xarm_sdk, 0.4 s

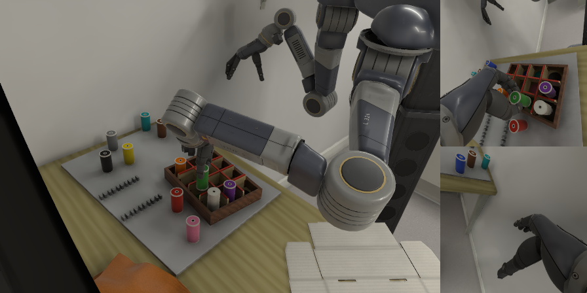R 324 -315 112, 0 0 -100, 100 0 0, 96, tips 15 -12 123, 21 106 124, 4 106 125, -13 107 122, -28 104 102. L 431 223 111, 0 0 -100, 9 100 0, 22, tips 15 -27 124, 24 -64 125, 6 -65 125, -10 -42 56, -22 -42 51. Base. Camera 384 872 627, 1 -82 -57, -100 -5 5
right.set_servo_cartesian([324.4, -315.5, 111.8, -179.9, 0.0, 90.0])
right.set_gripper_position(850)
right.move_thumb(14.9, -12.0, 123.1)
right.move_index(21.1, 105.6, 124.2)
right.move_middle(3.9, 106.3, 125.3)
right.move_ring(-12.6, 106.7, 121.6)
right.move_little(-28.2, 104.3, 102.2)
left.set_servo_cartesian([430.9, 223.3, 110.7, 179.8, 0.2, 175.1])
left.set_gripper_position(196)
left.move_thumb(15.4, -27.3, 124.1)
left.move_index(23.9, -64.4, 125.3)
left.move_middle(6.4, -64.5, 125.4)
left.move_ring(-10.4, -42.2, 56.2)
left.move_little(-22.1, -42.1, 50.8)
base.move(0.0, 0.0, 0.0)

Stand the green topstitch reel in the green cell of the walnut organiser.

right.set_servo_cartesian([324.3, -315.3, 112.0, -179.9, 0.0, 90.0])
left.set_servo_cartesian([430.9, 223.6, 76.5, 179.6, 0.5, 175.1])
left.set_gripper_position(66)
left.move_thumb(16.6, -49.0, 117.1)
left.move_index(22.6, -53.1, 121.9)
left.move_middle(6.0, -53.2, 121.1)
left.move_ring(-10.6, -42.4, 56.1)
left.move_little(-21.7, -42.1, 50.7)
base.move(-0.3, 0.0, 0.0)
